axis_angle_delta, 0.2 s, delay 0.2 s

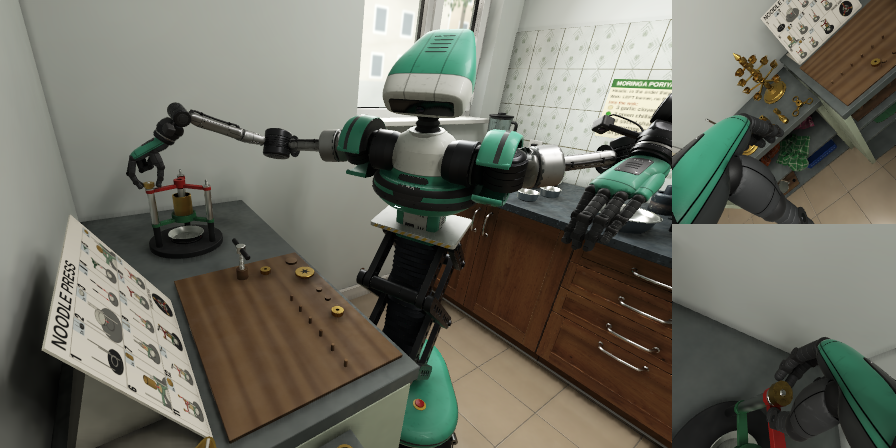R 517 -652 231, -1 -1 -100, 79 -61 0, 31, tips 14 24 124, 23 71 126, 6 69 126, -10 41 58, -22 39 53. L 322 411 321, 1 0 -100, -87 50 -1, 96, tips 15 12 123, 21 -106 124, 4 -106 125, -13 -107 122, -28 -104 102. Base. Camera 1003 339 539, -77 -51 -39, -57 82 5

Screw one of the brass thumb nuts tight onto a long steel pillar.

right position: 0.0 -0.3 0.1; rotation: 0.01 -0.01 1.00 45.5; gripper: 2.0; thumb: 0.1 0.6 0.0; index: 0.0 -0.5 0.0; middle: 0.0 -0.5 0.0; ring: 0.0 -0.1 0.8; little: 0.1 0.0 0.6
left position: 0.0 0.0 0.0
base: 0.0 0.0 0.0
